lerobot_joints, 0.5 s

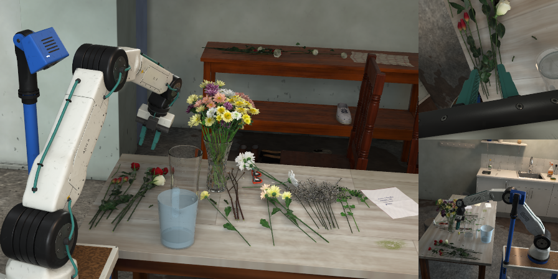R joints -76 38 78 19 63 -19, 346 678 208, -27 11 -96, 96 -6 -28, 32. Camera 707 -1250 1000, -8 93 -37, 99 10 3
{"j1.pos": -75.9, "j2.pos": 38.3, "j3.pos": 77.6, "j4.pos": 19.2, "j5.pos": 62.9, "j6.pos": -18.6, "grip.pos": 29}

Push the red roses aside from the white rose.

{"j1.pos": -85.2, "j2.pos": 54.5, "j3.pos": 56.5, "j4.pos": -2.1, "j5.pos": 58.2, "j6.pos": 6.0, "grip.pos": 29}
